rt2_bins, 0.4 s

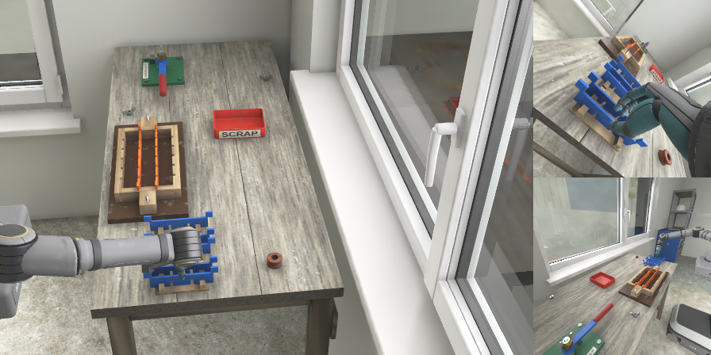R 519 -20 54, 0 9 -100, 1 100 9, 18, tips 12 24 104, 21 54 106, 5 55 105. Base. Camera 536 -1157 1151, 12 79 -60, 99 -14 1

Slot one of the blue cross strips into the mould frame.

0 128 128 120 128 128 128 198 128 128 128 128 128 128 128 128 128 128 128 128
